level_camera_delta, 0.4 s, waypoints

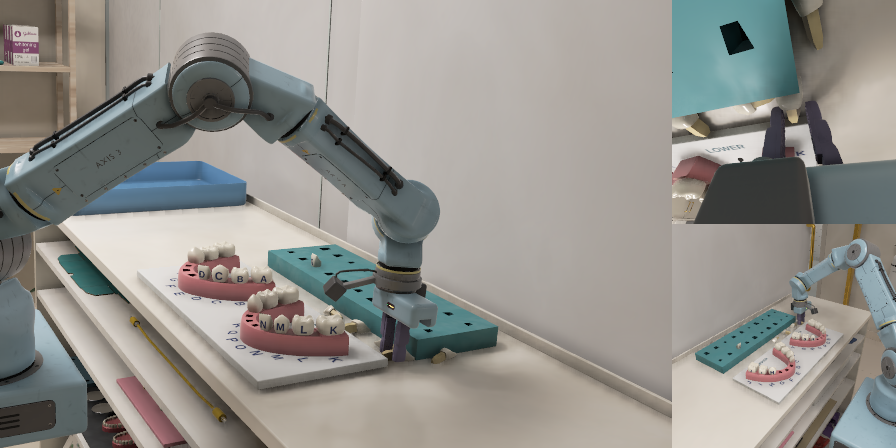R 102 451 1147, -5 100 -3, 48 0 -88, 22. Base. Camera 471, 1 23 97, 100 -6 0

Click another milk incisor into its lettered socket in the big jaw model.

R500506500500500500500
